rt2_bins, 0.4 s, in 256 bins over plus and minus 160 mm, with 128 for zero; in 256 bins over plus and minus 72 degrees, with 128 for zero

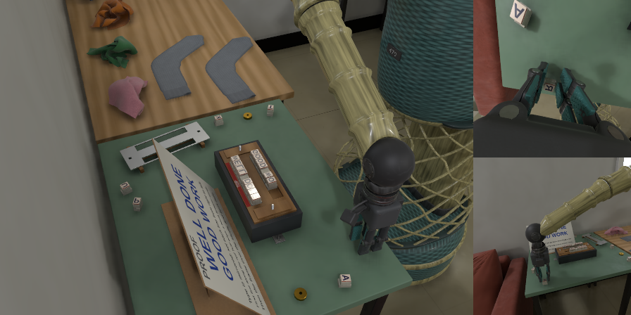R 541 441 36, -2 0 -100, -8 -100 0, 26. Camera 973 863 822, -24 -67 -70, -94 35 -2

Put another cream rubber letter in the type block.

0 128 128 126 128 128 128 196
